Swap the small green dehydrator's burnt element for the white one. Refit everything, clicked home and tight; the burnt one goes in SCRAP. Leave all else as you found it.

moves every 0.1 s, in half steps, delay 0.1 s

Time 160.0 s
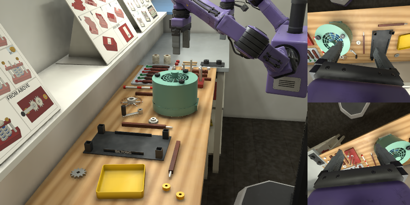C524 R584593651500600500457500410094e637554714 L525587577500600500456500410094e578567522

hold
B500500503
L500500500 B500500511
B500500522
B500500532
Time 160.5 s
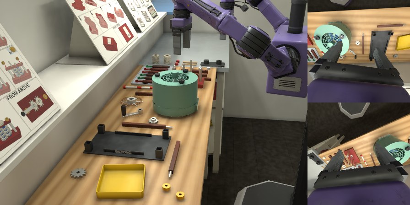C524 R583593648500600500459500409094e633554713 L526587572500600500459500409094e581567519

L501500496 B500500542
L501500496 B501500552
R501500498 L501500496 B501500560
B501500566
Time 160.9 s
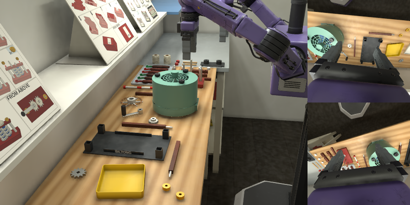C524 R579593635500600500473500404094e619554707 L534587552500600500473500404094e597567508

B500500571
L503498499 B500500575
R503498499 B501500578
B501500580
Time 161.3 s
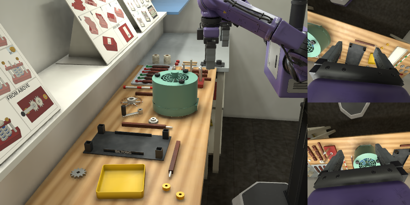C524 R576593615500600500496500400094e599554694 L551587523500600500496500400094e622567495

L500500500 B501500579
R500500500 B500500577
B500500574
B501500570
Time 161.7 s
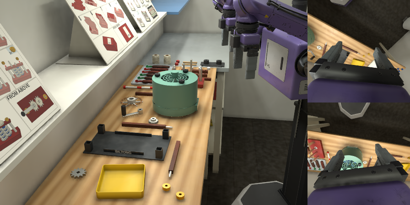C524 R578593594500600500519500402094e583554677 L575588499500600500519500402094e651567488

B501500564
B500500556
L497500503 B500500547
B501500538
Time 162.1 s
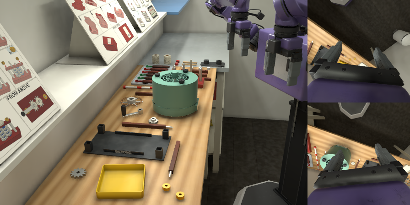C524 R583593579500600500536500407094e573554661 L597588485500600500536500407094e673567487

R499500504 B500500528
B500500517
R499500504 L497500503
B503500493
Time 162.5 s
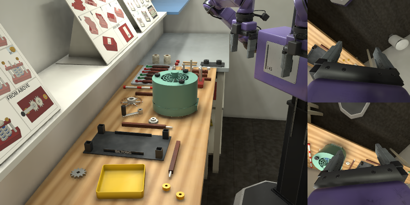C524 R585593575500600500541500409094e570554656 L604588482500600500541500409094e680567488

B508500478
B514500462
R491502501 L491502501 B518499449
B522499439
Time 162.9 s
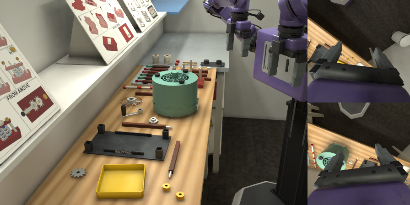C524 R577593581500600500532500405094e570554663 L586588487500600500532500405094e662567485

L494500504 B525498432
R501500504 B526498429
L499498504 B526498429
B525498433
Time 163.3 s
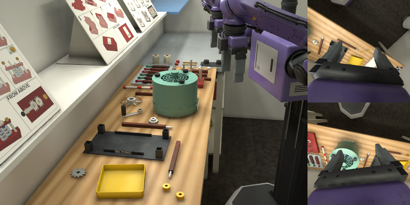C524 R561593597500600500511500401094e572554679 L549588503500600500511500401094e624567486

B522499439
B519499450
L505498498 B514499462
B509500476
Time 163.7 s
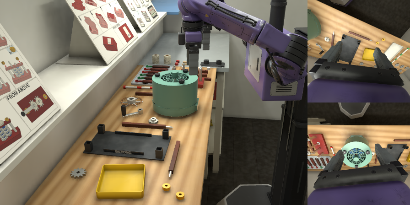C524 R551593612500600500495500400094e575554690 L525588520500600500495500400094e596567491

R503498497 L506498496 B503500490
R504498495 L506498494
L506500496
hold
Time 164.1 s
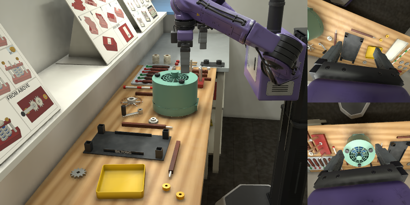C524 R551593612500600500493500400094e576554691 L524587521500600500493500400094e594567492

hold
hold
hold
hold
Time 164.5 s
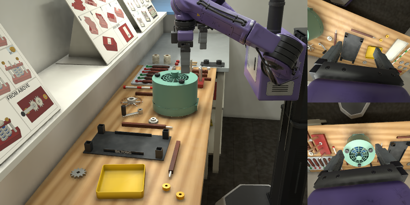C524 R551593613500600500493500400094e576554691 L523588522500600500493500400094e594567491

R495508507500548500495
R488518515500594500491
R485526520500622500500
R486526523500626500495
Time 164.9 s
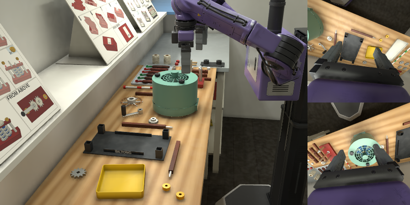C524 R549596615500600500447500415085e575555693 L524588522500600500493500400094e594567491

R486526521500628500500
R489526519500628500496
R487524519500628500500
R485524520500628500495
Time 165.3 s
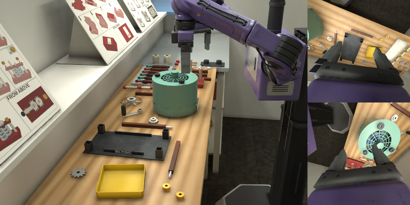C524 R547601619500600500401500483076e575558697 L524588522500600500493500400094e594567491

R485526520500628500500
R486526521500628500496
R487524519500628500500
R487524519500628500495
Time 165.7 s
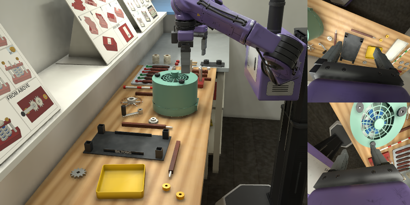C524 R544606622500600500423500563067e574561700 L523588522500600500493500400094e594567491

R486524521500628500500
R486524521500628500496
R485526520500628500500
R487526519500628500495
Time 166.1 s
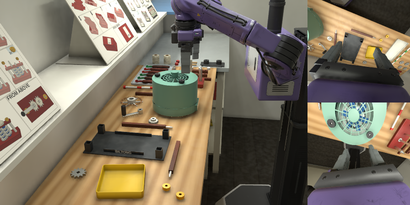C524 R541610626500600499497501600058e573564704 L524588522500600500493500400094e594567491

R486524521500628500500e493522514
R486524521500626500496
R487526519501626498500
R485526520501628498495
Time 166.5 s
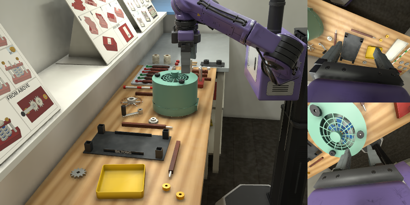C524 R538615630500600499572501569049e572568707 L524588522500600500493500400094e594567491

R485524520502628501500
R487524519502628501496
R487524519500628500500
R487524519500620500500
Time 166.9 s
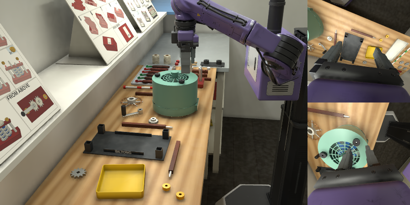C524 R536620634500600500600500491040e572571709 L524588522500600500493500400094e594567491

R491516514500580500500
R496506505500536500500
R500500500
hold
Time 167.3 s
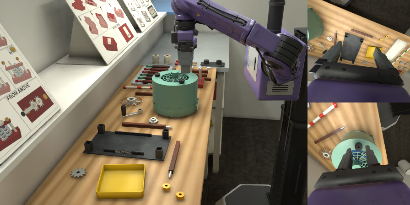C524 R534622635500600500590500456040e572573710 L523588522500600500493500400094e594567491

hold
R501516503500508500500
R501530503500514500500
R502542501500512500500
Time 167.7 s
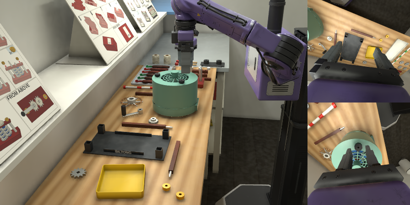C524 R535625635500600500588500452040e571574711 L524588522500600500493500400094e594567491

R500540500
R500528500
R500514500500500500460
hold
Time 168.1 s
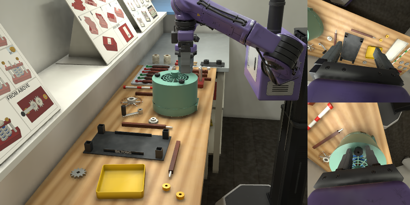C524 R534630635500600500587500450040e570577711 L523588522500600500493500400094e594567491

hold
hold
R503500499500492500500
R503500499500452500500
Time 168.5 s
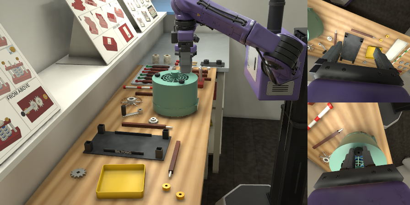C524 R534631635500600500587500451025e570577711 L523588522500600500493500400094e594567491

R503500499500408500500
R503500499500380500500
R503500499500372500500
R502500501500370500500
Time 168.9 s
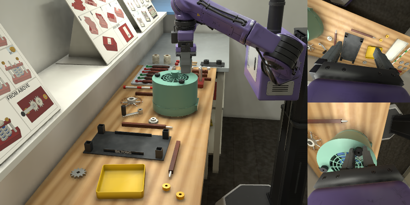C524 R534630635500600500598500518025e571575711 L523588522500600500493500400094e594567491

R500500500500370500500
R500500500500370500500
R501500498500370500500
R501500498500370500500
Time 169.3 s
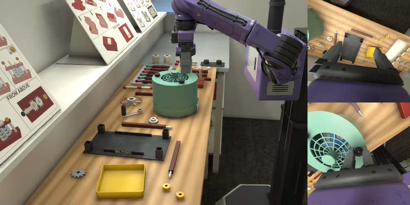C524 R535630636500600500550500586025e572573711 L524587522500600500493500400094e594567491

R501500498500372500500
R501500498500372500500
R501500498500370500500
R501500498500370500500
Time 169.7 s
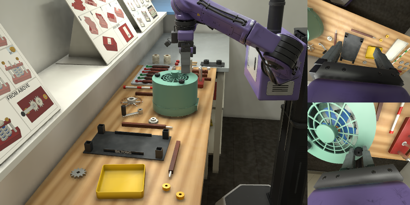C524 R535630636500600500468500595025e573572710 L524587522500600500493500400094e594567491

R501500498500370500500
R501500498500372500500
R501500498500372500500
R501500498500372500500
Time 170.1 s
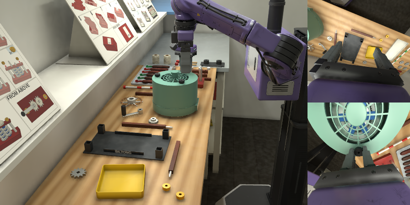C524 R534630636500600500407500538025e573570710 L523587522500600500493500400094e594567491

R501500498500370500500
R501500496500370500500
R501500496500370500500
R501500496500370500500
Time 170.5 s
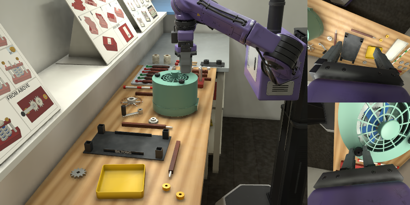C524 R534630636500600500411500455025e573569709 L523587522500600500493500400094e594567491

R501500496500370500500
R503500497500372500500
R503500497500372500500
R503500499500370500500
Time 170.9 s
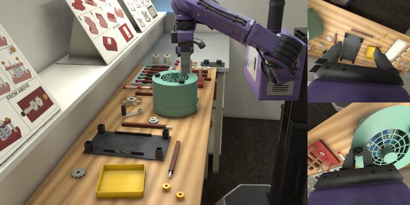C524 R534630636500600501475501403025e574568709 L523588522500600500493500400094e594567491

R503500499500378500500
R503500499500418500500
hold
hold
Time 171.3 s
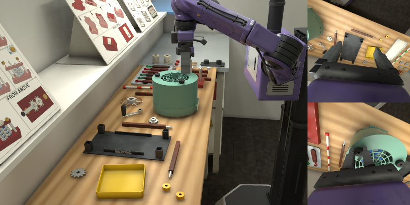C524 R534630636499600501532501405025e574567709 L523588522500600500493500400094e594567491

R503500499498500499500
hold
R503500499498500499514
hold
hold
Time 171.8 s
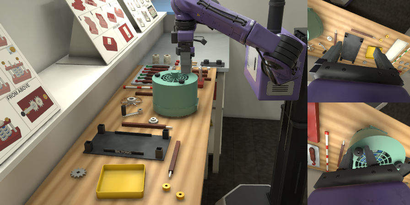C524 R535630635500600500533501406039e574567709 L524588522500600500493500400094e594567491

hold
R500500500500526500500e497508503
R500500500500570500500
R500500500500606500500
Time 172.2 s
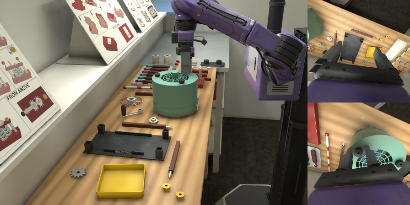C524 R535630635500600500515500401039e574569709 L524588522500600500493500400094e594567491

R500500500500622500500
R500500500500626500500
R500500500500626500500
R500500500500626500500
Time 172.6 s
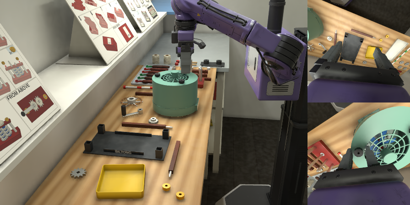C524 R535630635500600500438500422039e573569709 L524588522500600500493500400094e594567491

R500500500500626500500
R500500500500626500500
R500500500499626502500
R502500501499626502500
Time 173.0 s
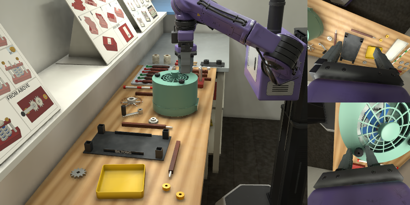C524 R534630635500600500400500494039e573570710 L524588522500600500493500400094e594567491

R502500501500626500500
R500500500500626500500
R500500500500626500500
R500500500500626500500
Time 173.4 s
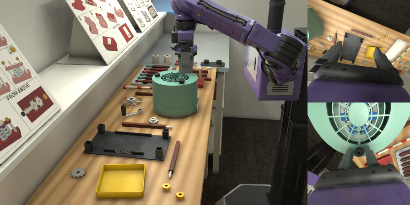C524 R535630635500600500429500570039e573571710 L524588522500600500493500400094e594567491

R500500500500626500500e496512505
R500500500500626500500
R500500500500626500500
R499500502500626500500
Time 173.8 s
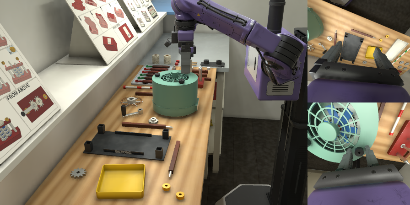C524 R534630635500600500504500600039e572573711 L524587522500600500493500400094e594567491

R500500500500626500500
R500498500500626500500
R500500500500626500500
R500500500500626500500
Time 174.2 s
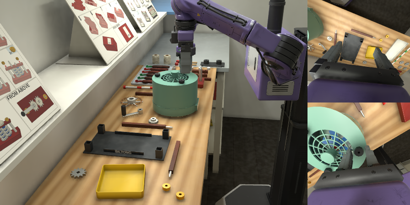C524 R534630635500600499577500563039e572574711 L524588522500600500493500400094e594567491

R502500501500626500500
R502500501500602500500
R500500500500556500500
R500500500500518500461
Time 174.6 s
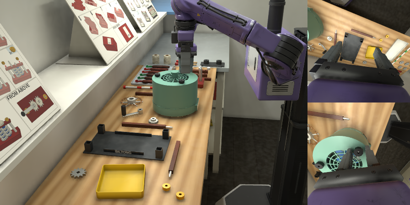C524 R535630635499600500600501503039e571575711 L524588522500600500493500400094e594567491

hold
hold
R502500501501500498500
R502500501501476498500
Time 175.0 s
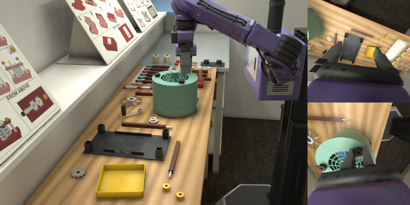C524 R534630635499600500600501502026e571575711 L523588522500600500493500400094e594567491

R502500501500430500500
R502500501500392500500
R500500500500378500500
R500500500500376500500
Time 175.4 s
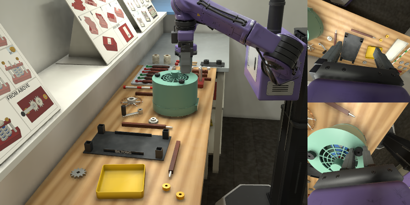C524 R535630635500600500582500557026e572574711 L524588522500600500493500400094e594567491

R500500500500374500500
R500500500500374500500
R500500500500374500500
R500500500500374500500
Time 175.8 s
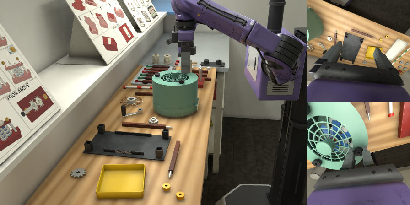C524 R535630636500600499513500599026e572572711 L524587522500600500493500400094e594567491

R501500498500374500500
R501500498500374500500
R499500497500372500500
R501500498500372500500
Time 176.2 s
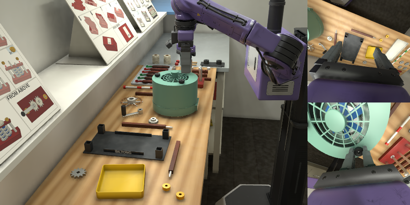C524 R535630636500600500435500576026e573571710 L523587522500600500493500400094e594567491

R501500498500374500500
R501500496500374500500
R501500496500374500500
R501500496500374500500
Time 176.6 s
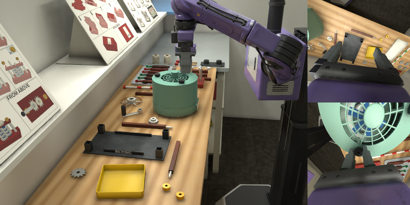C524 R534630636500600500400500502026e573569710 L523587522500600500493500400094e594567491

R501500496500374500500
R501500496500374500500e499504502
R501500496500372500500
R503500497500372500500
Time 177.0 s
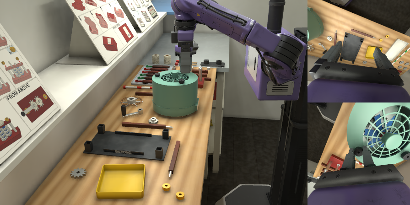C524 R534630636500600501431501427026e573569709 L523588522500600500493500400094e594567491

R503500497500374500500
R503500497500374500500
R503500497498374499500
R503500497500398500500
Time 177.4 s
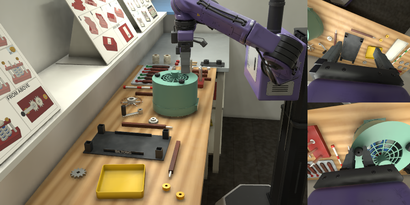C524 R534630636500600500508500400026e574568709 L523588522500600500493500400094e594567491

R503500499500442500500
hold
hold
hold
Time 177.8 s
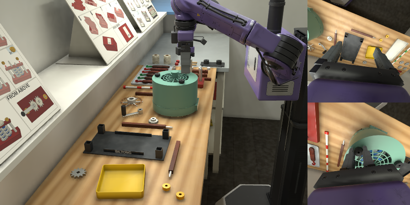C524 R534630636499600500533501406026e574568709 L523588522500600500493500400094e594567491

R503500499500502500513
hold
hold
hold
R500500500498508499500
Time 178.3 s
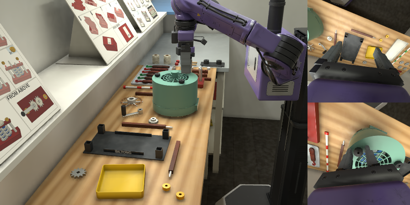C524 R535630635500600500533501405039e574568709 L524588522500600500493500400094e594567491

R500500500498546499500
R500500500500590500500
R500500500500618500500
R500500500500624500500
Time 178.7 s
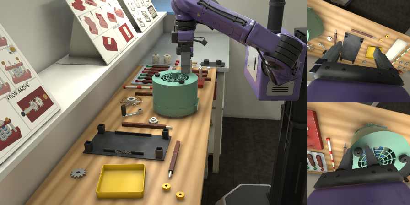C524 R534630635500600500495500400039e574569709 L524587522500600500493500400094e594567491

R502500501500626500500
R502500501500626500500
R502500501500626500500
R500500500500626500500
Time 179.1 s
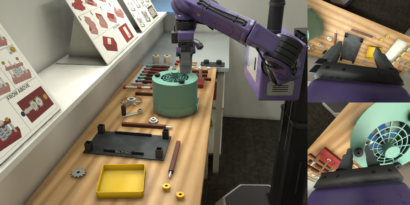C524 R535630635500600500423500437039e573569709 L524588522500600500493500400094e594567491

R500500500500626500500
R500500500500626500500
R500500500500626500500
R500498500500626500500e496512505
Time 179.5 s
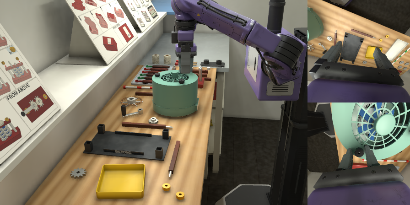C524 R535630635500600500401500515039e573570710 L524588522500600500493500400094e594567491

R500498500500626500500
R500500500500626500500
R500502500500626500500
R500500500499626502500
